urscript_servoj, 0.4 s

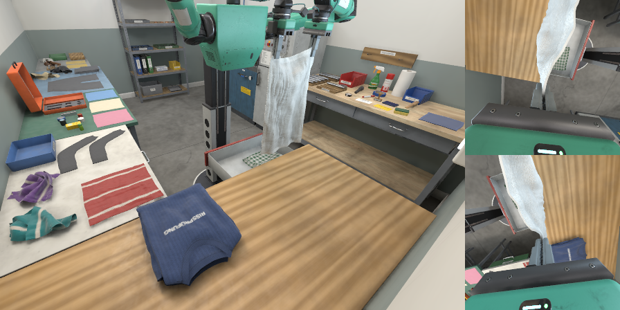R joints 118 34 -100 110 -66 88 -9, 500 -107 1404, -1 -1 -100, 99 -12 0, 3. L joints 107 37 -88 112 107 -94 -14, 502 116 1394, 0 -4 -100, -100 0 0, 3. Torso joints 904. Base. Camera 1130 -772 1555, -66 49 -58, 58 81 3
servoj([2.0605, 0.5912, -1.7501, 1.9267, -1.1576, 1.5355, -0.1567]) # right
rq_move(248) # right
servoj([1.8623, 0.6508, -1.5393, 1.9514, 1.8743, -1.6323, -0.2458]) # left
rq_move(248) # left
set_torso([0.904])
set_base([0.000, 0.000, 0.0000])

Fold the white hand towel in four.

servoj([2.0387, 0.5918, -1.7349, 1.9318, -1.1736, 1.5408, -0.2714]) # right
rq_move(254) # right
servoj([1.8832, 0.6468, -1.5442, 1.9575, 1.8798, -1.6719, -0.2364]) # left
rq_move(253) # left
set_base([0.000, 0.000, -0.0002])
